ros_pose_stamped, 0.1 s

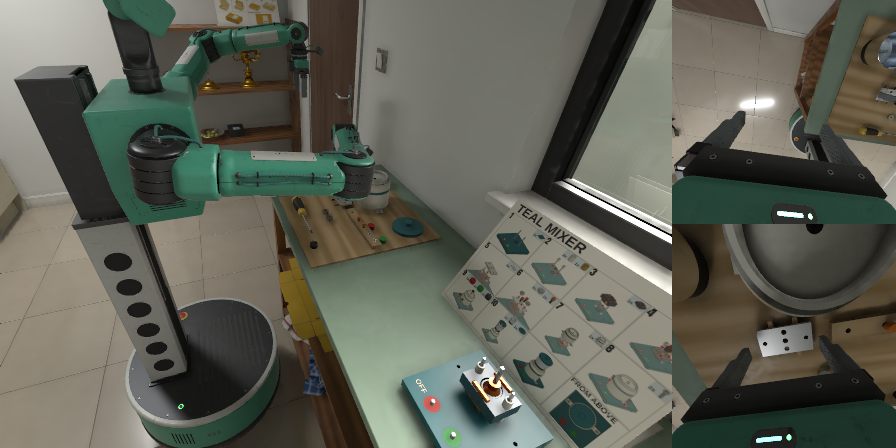R 591 54 55, 0 0 -100, 1 -100 0, 100. L 553 459 313, 0 0 -100, 0 -100 0, 110. Base. Camera 183 -943 647, 30 77 -57, 94 -35 3
right_pose: {position: {x: 0.5906, y: 0.0539, z: 0.0555}, orientation: {x: -1.000, y: -0.003, z: -0.002, w: 0.001}}
right_gripper: {position: 0.0996}
left_pose: {position: {x: 0.5530, y: 0.4591, z: 0.3127}, orientation: {x: 1.000, y: 0.000, z: -0.001, w: 0.001}}
left_gripper: {position: 0.1100}
base: {forward: 0.0000, left: 0.0000, turn_left: 0.000}

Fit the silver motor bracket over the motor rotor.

right_pose: {position: {x: 0.5909, y: 0.0528, z: 0.0556}, orientation: {x: -1.000, y: -0.003, z: -0.002, w: 0.002}}
left_pose: {position: {x: 0.5530, y: 0.4591, z: 0.3127}, orientation: {x: 1.000, y: 0.000, z: 0.000, w: 0.000}}
